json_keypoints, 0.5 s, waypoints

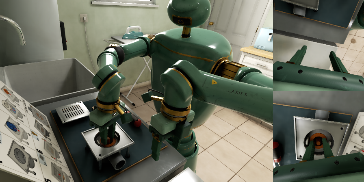R 552 111 79, 2 -1 -100, 94 34 1, 24. L 461 284 133, 0 1 -100, -100 1 0, 70. Base. Camera 754 494 499, -55 -68 -48, -81 59 8
{"right": {"points": [549.7, 111.6, 199.4, 530.9, 103.4, 79.1, 572.1, 118.5, 79.7]}, "left": {"points": [461.0, 282.1, 253.0, 416.5, 284.0, 132.8, 506.4, 283.2, 133.2]}, "base": [0.0, 0.0, 0.000]}

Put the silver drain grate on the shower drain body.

{"right": {"points": [551.4, 108.8, 217.4, 531.4, 100.5, 97.3, 572.5, 115.9, 97.4]}, "left": {"points": [472.3, 255.3, 253.0, 427.9, 257.1, 132.8, 517.7, 256.3, 133.2]}, "base": [-0.1, -0.2, -0.001]}
